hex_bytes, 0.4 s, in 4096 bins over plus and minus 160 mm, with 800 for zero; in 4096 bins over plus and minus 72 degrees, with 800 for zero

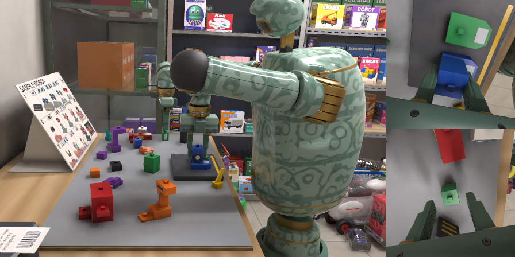R -98 343 1353, 0 100 0, -19 0 98, 47. L 28 341 1014, 0 100 0, 100 0 10, 35. Base. Camera 416, 1 25 97, 100 -5 0

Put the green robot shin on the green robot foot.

80080080080080080091C8008018008087FF7FF8B17FC7FD800
